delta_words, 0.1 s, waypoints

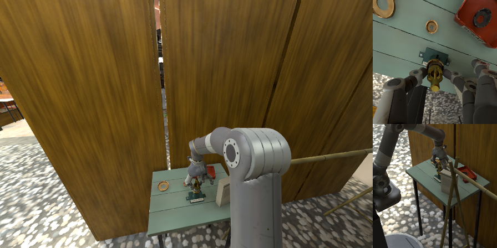R 63 656 539, 0 100 0, 89 -1 45, 35, tips 0 -30 176, 30 95 176, 0 28 178, -30 95 176. Base. Camera 777, 0 42 91, 100 0 0

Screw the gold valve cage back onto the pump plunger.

R right 0 ccw 35 open 12t500494500i500518490m500506500r500518490 B500500500
